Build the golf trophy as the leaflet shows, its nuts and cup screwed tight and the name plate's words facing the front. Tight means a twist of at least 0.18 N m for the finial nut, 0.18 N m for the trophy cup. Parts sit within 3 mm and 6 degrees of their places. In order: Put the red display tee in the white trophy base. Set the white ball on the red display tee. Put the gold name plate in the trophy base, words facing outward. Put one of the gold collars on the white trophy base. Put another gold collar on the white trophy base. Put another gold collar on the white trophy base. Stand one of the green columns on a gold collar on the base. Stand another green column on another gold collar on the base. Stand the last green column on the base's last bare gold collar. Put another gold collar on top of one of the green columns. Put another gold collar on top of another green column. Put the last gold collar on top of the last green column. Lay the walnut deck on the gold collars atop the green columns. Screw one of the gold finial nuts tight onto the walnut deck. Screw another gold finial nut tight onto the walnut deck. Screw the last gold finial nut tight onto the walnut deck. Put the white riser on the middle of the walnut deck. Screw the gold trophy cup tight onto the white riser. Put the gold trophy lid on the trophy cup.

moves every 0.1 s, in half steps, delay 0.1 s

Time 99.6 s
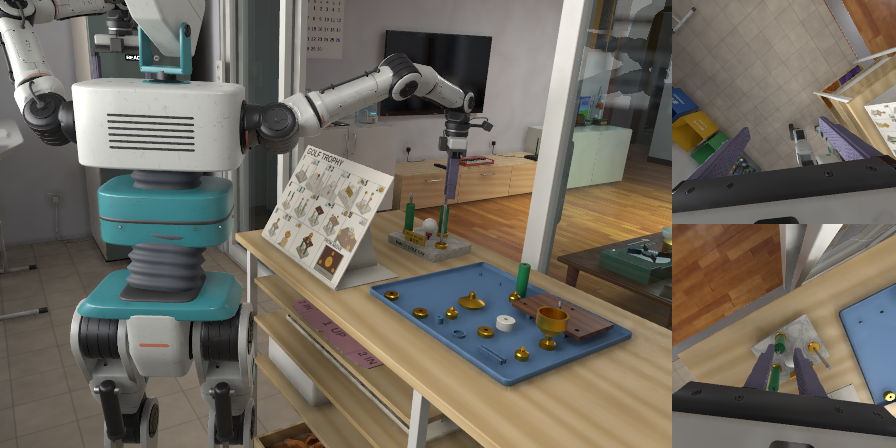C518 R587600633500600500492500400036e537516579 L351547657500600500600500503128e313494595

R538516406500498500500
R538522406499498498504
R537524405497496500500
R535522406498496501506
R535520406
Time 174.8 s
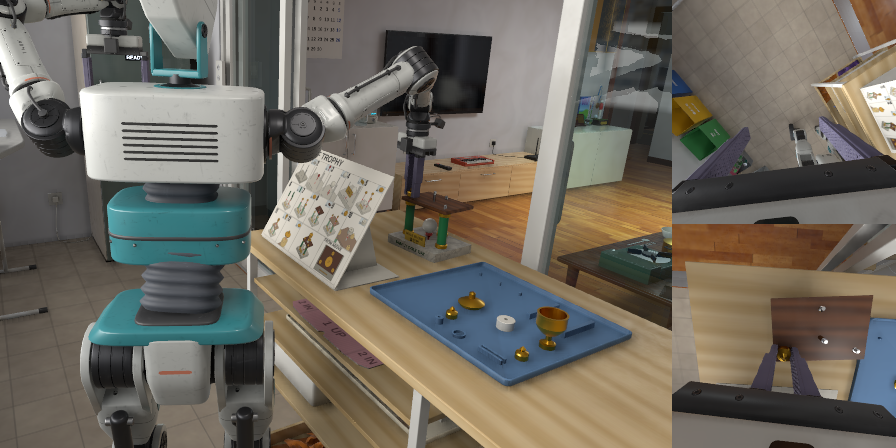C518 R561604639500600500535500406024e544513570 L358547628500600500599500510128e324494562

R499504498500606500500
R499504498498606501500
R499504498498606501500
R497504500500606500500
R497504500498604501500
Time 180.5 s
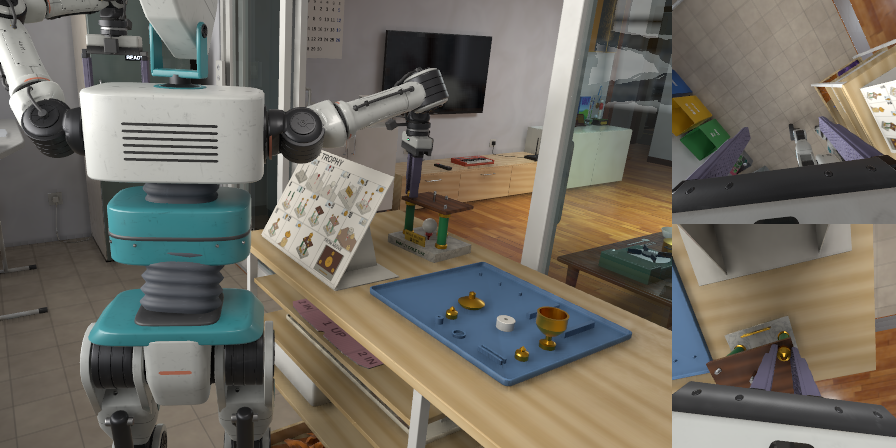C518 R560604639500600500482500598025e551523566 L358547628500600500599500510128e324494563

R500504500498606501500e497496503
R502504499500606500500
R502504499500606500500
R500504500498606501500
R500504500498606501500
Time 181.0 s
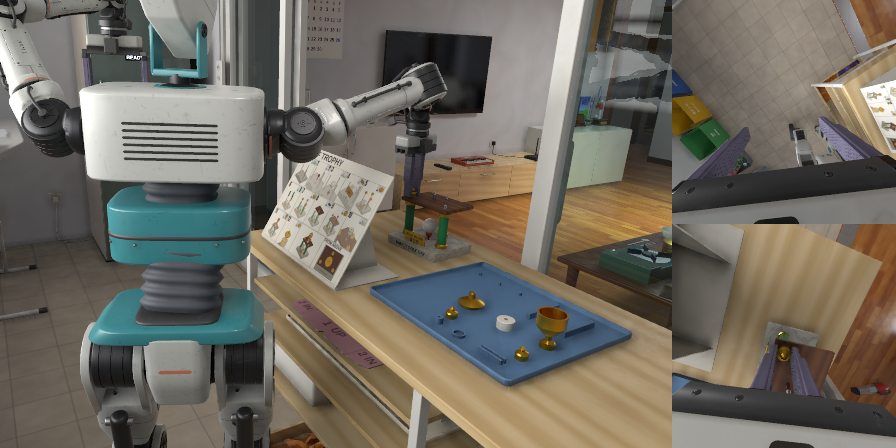C518 R560604639500600500580500559025e550520566 L358547628500600500599500510128e323494562

R499504498500606500500
R499504498500606500500
R499504498498606501500
R499504498498606501500
R499504498498606501500
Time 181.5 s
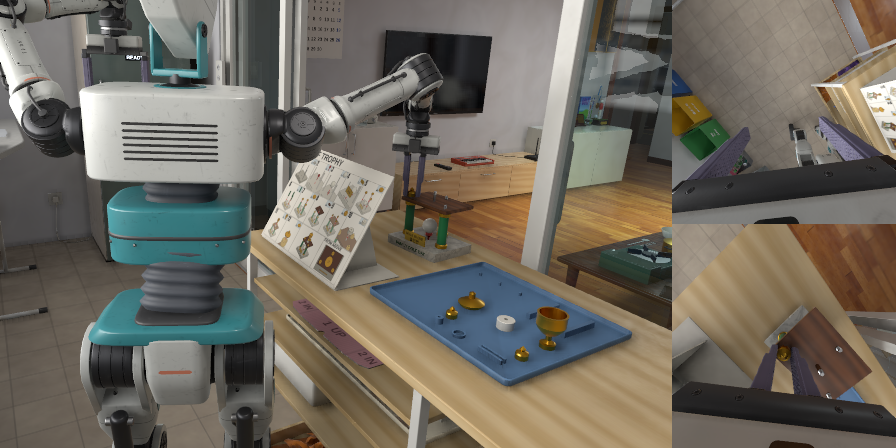C518 R561604639500600500596500472025e547516568 L358547628500600500599500510128e323494563

R499504498498606501500e491490505
R499504498498606501500
R499504498498606501500
R499504498500606500500
R499504498500606500500
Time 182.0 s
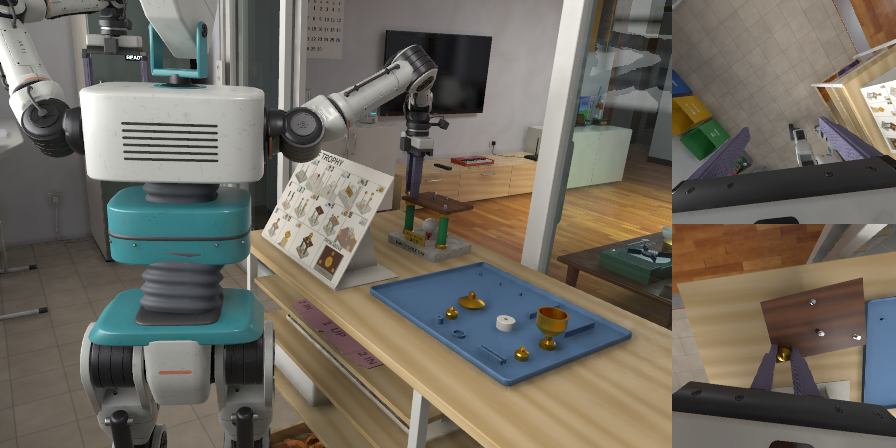C518 R561604639500600500516500401025e544512570 L358547628500600500599500510128e323494562

R499504498498608501500
R499504498498606501500
R499504498500606500500
R500504500498606501500
R500504500498598501500
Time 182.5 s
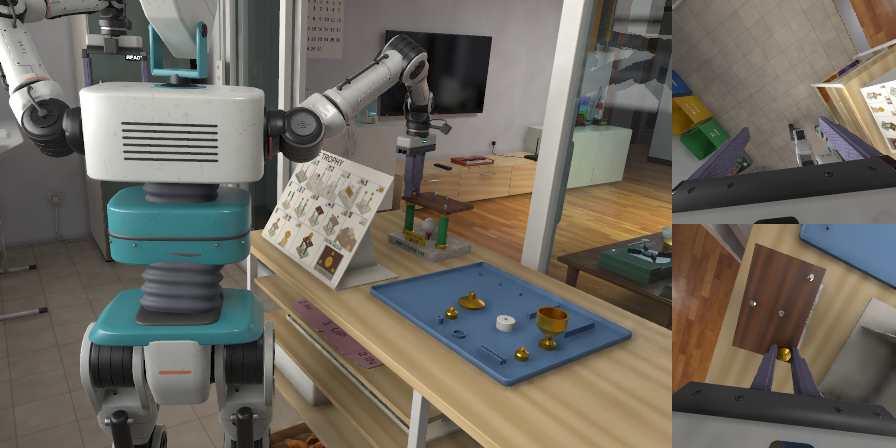C518 R561604639500600500424500435025e538507573 L358547628500600500599500510128e323494562

R500504500500560500500
R500504500500520500500
hold
hold
R500504500500500500510
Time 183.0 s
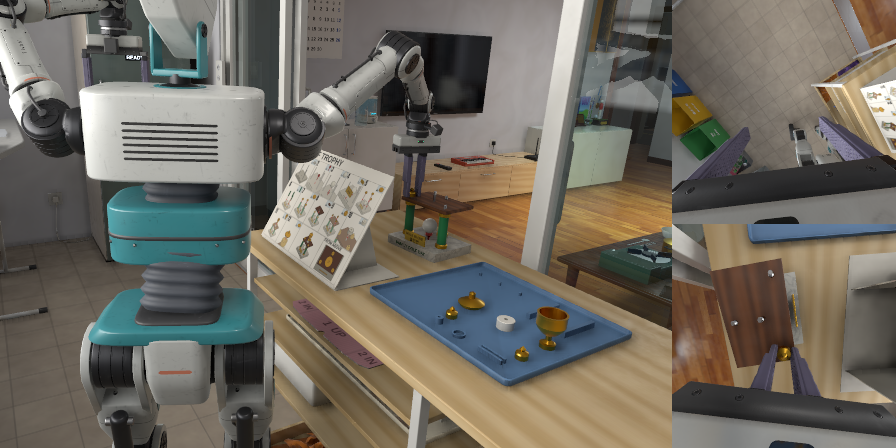C518 R561604639500600500405500468025e535505576 L358547628500600500599500510128e323494563

hold
hold
hold
hold
hold
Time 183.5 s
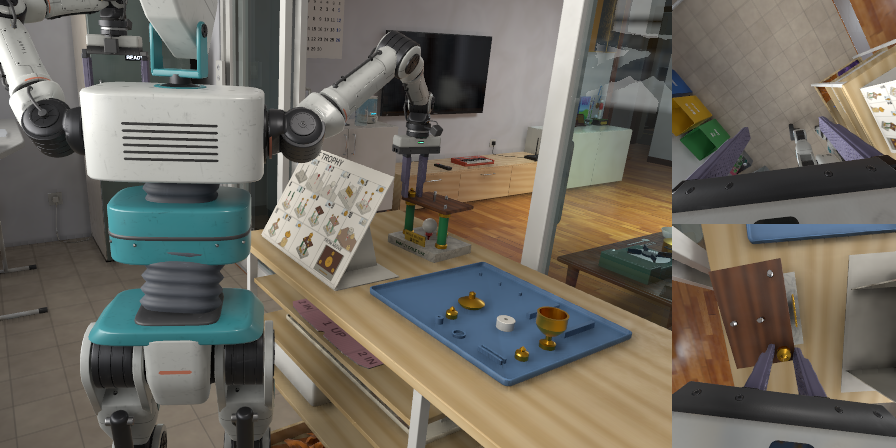C518 R561604639500600500405500468035e535505576 L358547628500600500599500510128e323494562

R498500501500474500500
R498500501500430500500
R500498500500402500500
R502498499500396500500
R500498500500394500500
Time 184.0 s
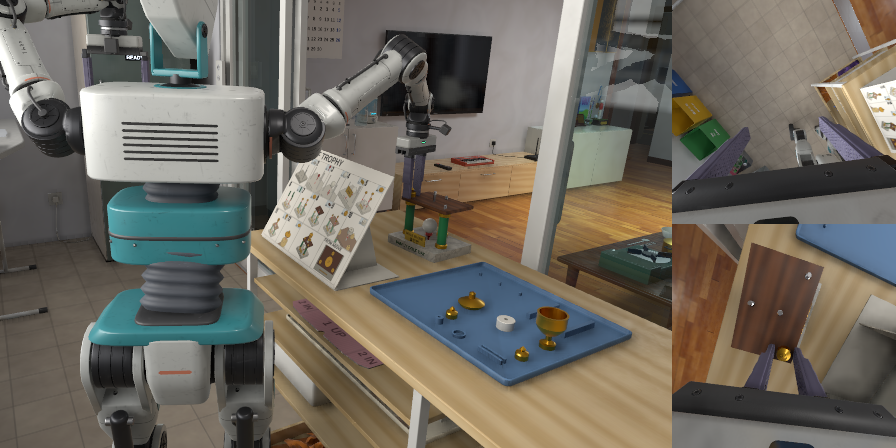C518 R560604639500600500429500430035e538507574 L358547628500600500599500510128e323494562

R500500500500394500500
R501500502502394499500
R500500500502394499500
R498500501500394500500
R500500500500394500500
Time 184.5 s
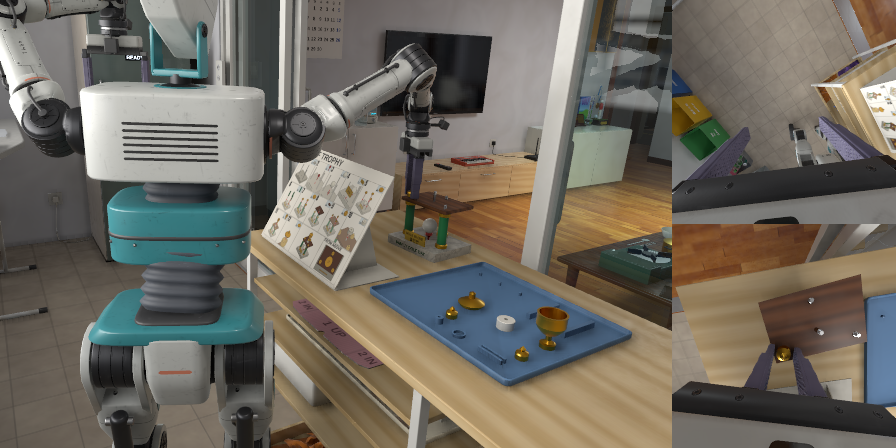C518 R560604639500600500533500406035e543511570 L358547628500600500599500510128e323494562

R500500500500394500500
R500500500500394500500
R500500500500394500500
R500500500500394500500
R500500500500396500500e513522491
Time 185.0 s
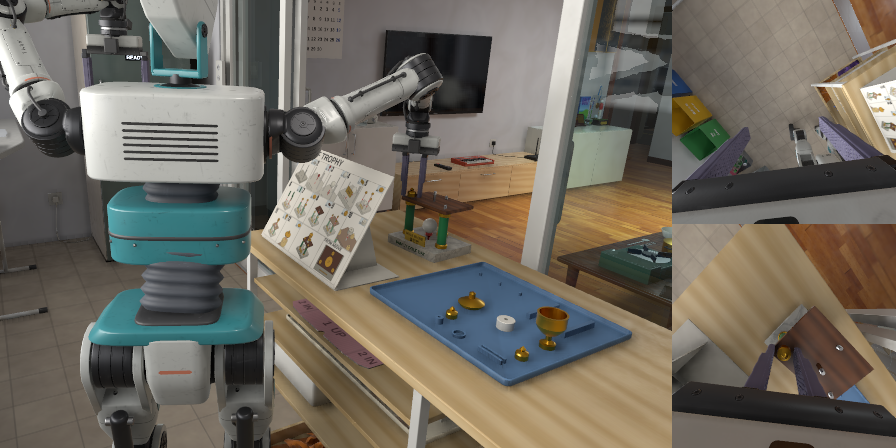C518 R560604639500600500598500479035e547516568 L358547628500600500599500510128e323494562

R500500500500396500500
R500500500500394500500
R500500500500394500500
R499500498500394500500
R500500500500394500500
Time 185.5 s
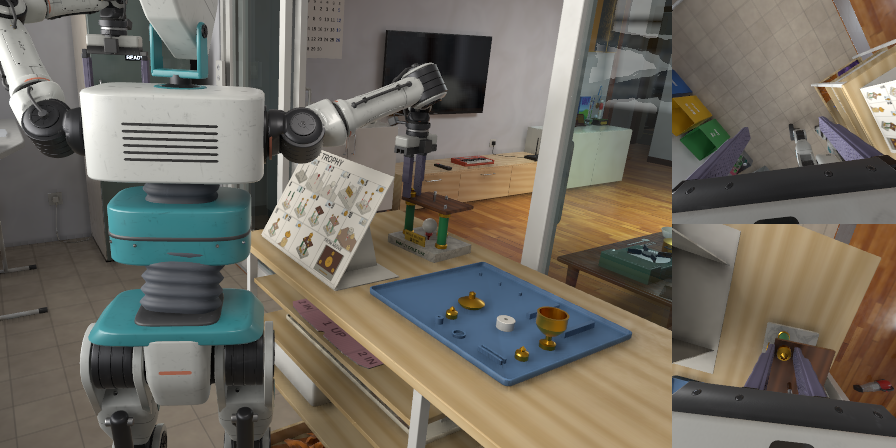C518 R561604639500600500569500572035e550521566 L358547628500600500599500510128e324494562

R500500500500394500500
R500500500498394501500
R500500500498394501500
R500500500500394500500
R500498500502394499500
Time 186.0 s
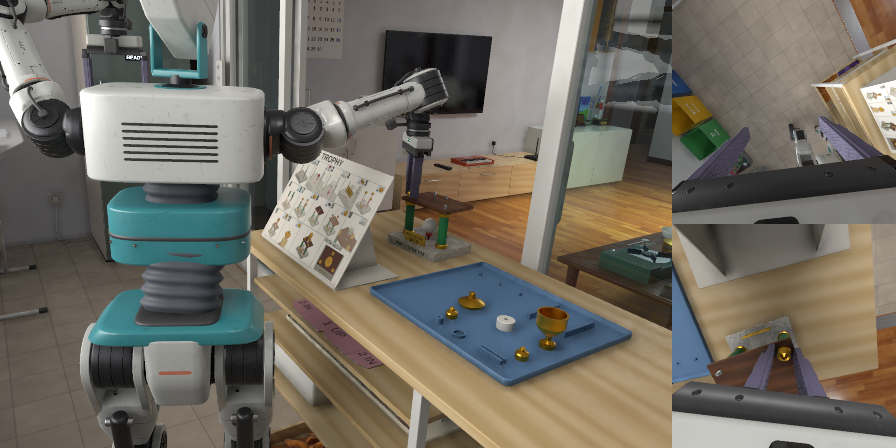C518 R561604639500600500484500599035e551523566 L358547628500600500599500510128e324494562

R500498500500394500500
R500500500500418500500
R500502500500462500500
R500500500500490500500
hold
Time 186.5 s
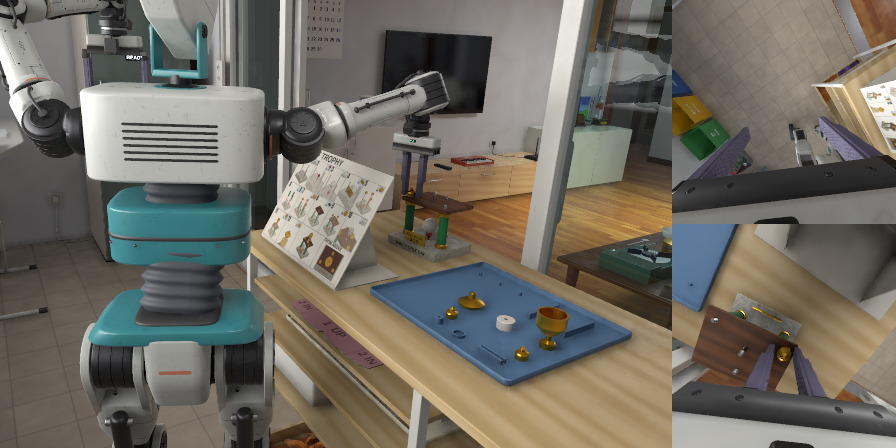C518 R561604639500600500419500559035e552525565 L358547628500600500599500510128e324494562

R500500500500502500482
hold
hold
hold
hold
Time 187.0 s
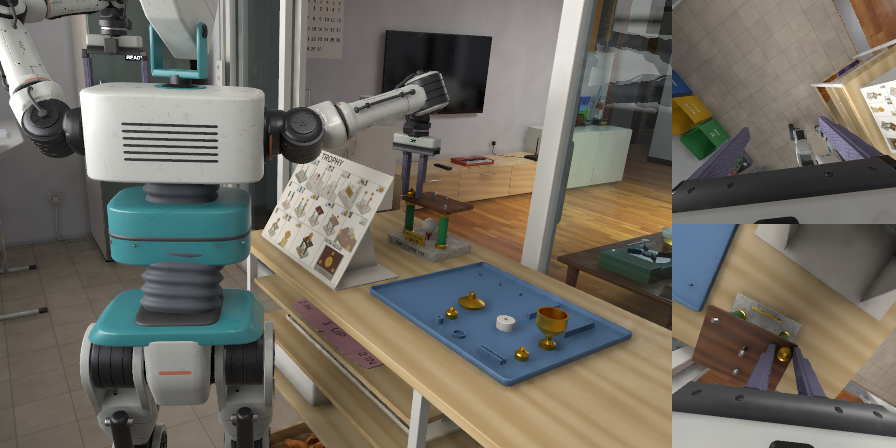C518 R561604639500600500419500559033e552525565 L358547628500600500599500510128e324494562

hold
R500500500500524500500e503506497
R500500500500568500500
R500500500500596500500
R500500500500604500500
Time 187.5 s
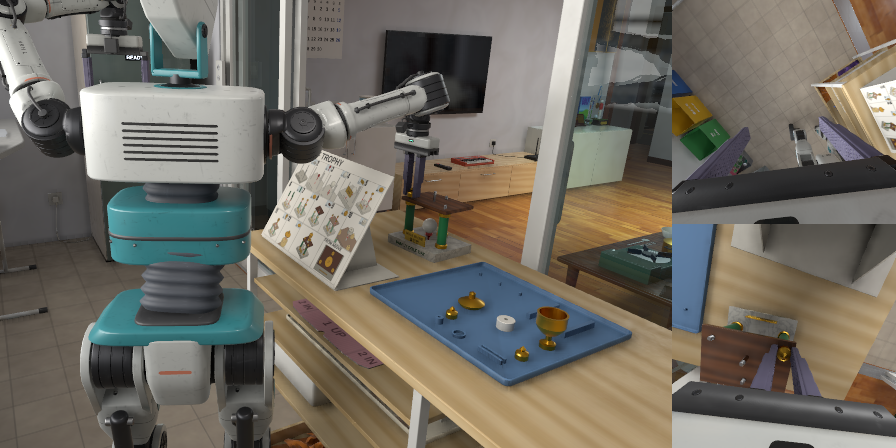C518 R560604639500600500444500583025e552525565 L358547628500600500599500510128e324494562

R500502500500606500500
R500502500500606500500
R502502499500606500500
R502502499498606501500e497496503
R502504499498606501500
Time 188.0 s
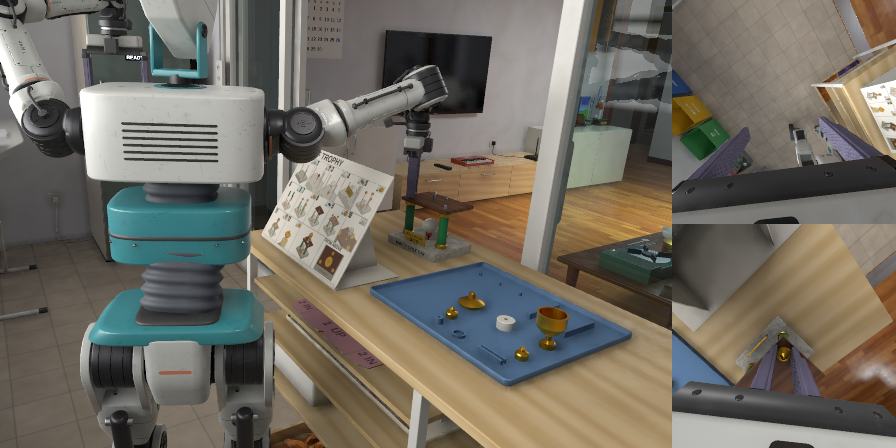C518 R560604639500600500531500595025e550522566 L358547628500600500599500510128e324494562

R502504499498608501500
R502504499498608501500
R500504497498606501500
R500504497498606501500
R499504498498606501500
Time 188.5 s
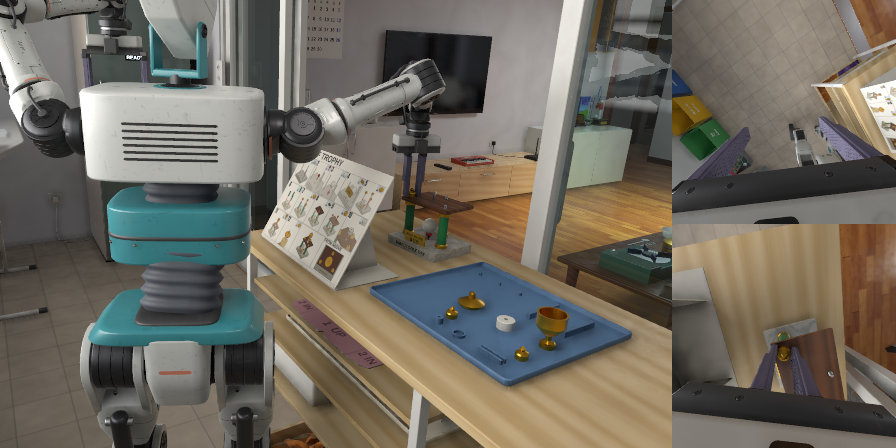C518 R561604639500600500599500512025e549519567 L358547628500600500599500510128e324494562

R499504498498606501500
R499504498498606501500e492490507
R499504498498606501500
R499504498498606501500
R499504498498606501500
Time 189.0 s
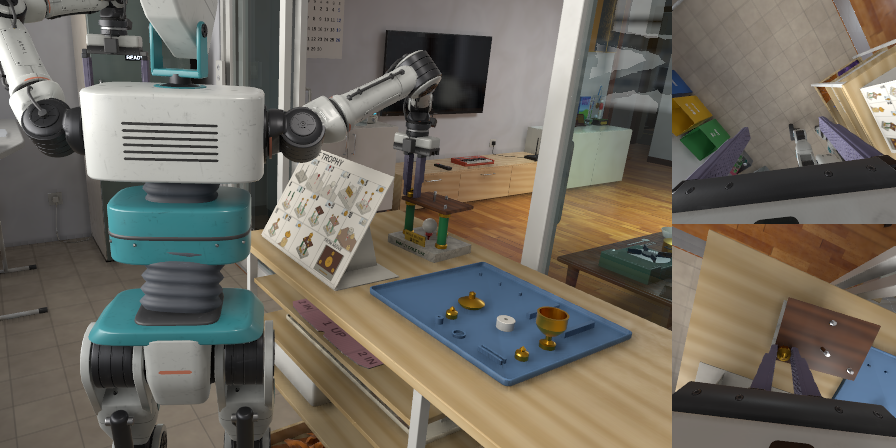C518 R561604639500600500562500422025e546515569 L358547628500600500599500510128e324494562

R499504498498606501500
R499504498498608501500
R499504498500608500500
R499504498500606500500
R497504500500606500500
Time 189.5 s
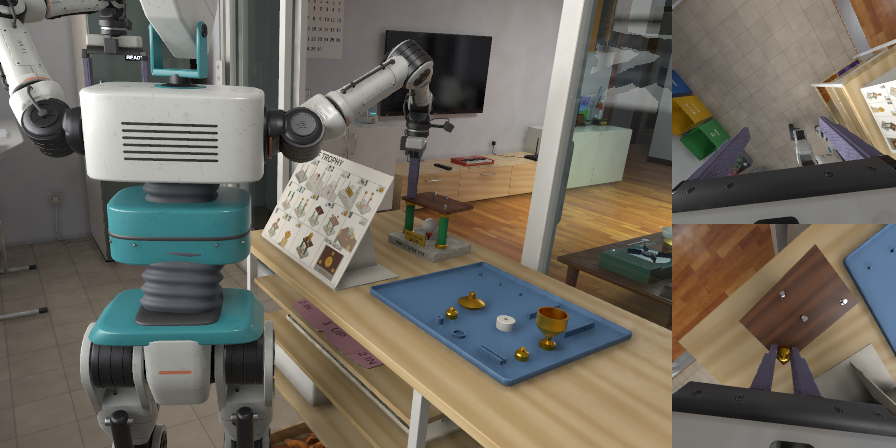C518 R561604639500600500465500406025e541510572 L358547628500600500599500510128e323494562

R497504500500606500500
R498504501498606501500
R498504501500582500500
R498502501500538500500
hold
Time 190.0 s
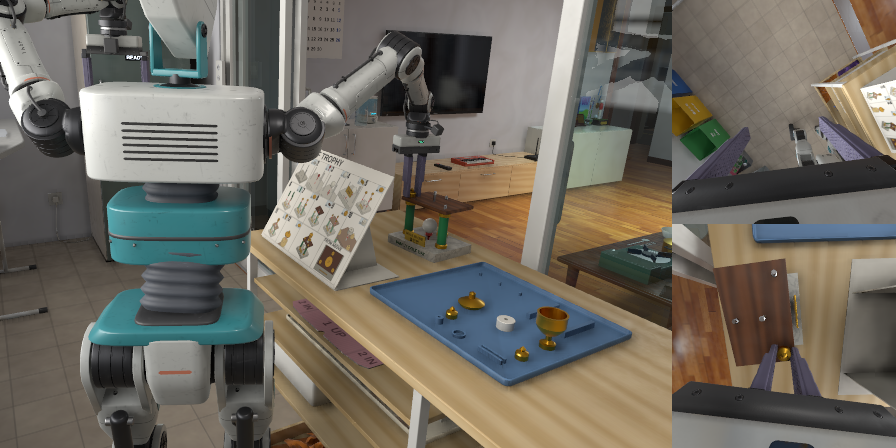C518 R561604639500600500406500467025e535505576 L358547628500600500599500510128e323494562

hold
R498502501500500500510
R498502501500500500509
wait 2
R500502500500498500500
hold
